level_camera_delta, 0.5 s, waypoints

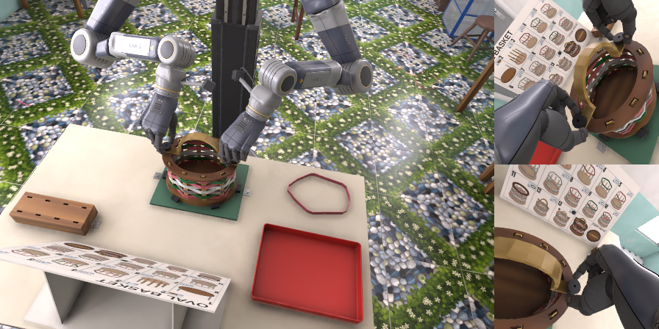R -164 661 593, 1 100 -1, -42 0 -91, 15, tips 15 26 125, 15 66 125, 6 45 63, -10 42 57, -22 42 51. L 14 662 564, 1 100 0, 71 -1 70, 14, tips 14 -26 124, 15 -67 125, 7 -44 66, -10 -41 58, -22 -41 51. Base. Camera 813, 6 77 63, 100 -7 0

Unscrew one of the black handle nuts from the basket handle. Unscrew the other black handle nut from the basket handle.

R500501501501502502485t501512497i502490497m500498506r501499505l501498504 L501500499500502501486t502490498i501509498m499501506r500500506l501502506 B500500500
